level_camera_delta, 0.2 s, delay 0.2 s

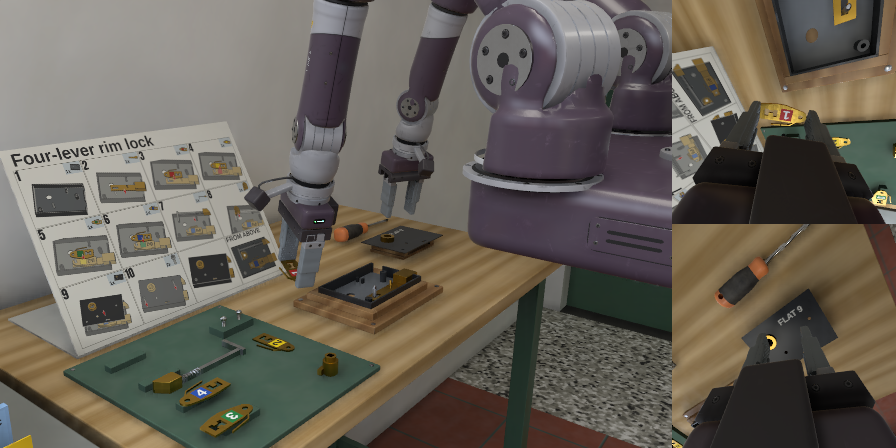R 133 349 1280, -10 97 21, 89 0 46, 46. L -56 353 946, -16 97 20, 41 25 -88, 65. Base. Camera 424, 0 29 96, 100 -1 0

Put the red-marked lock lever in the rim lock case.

R500500500 L565500525485561500490 B500500500
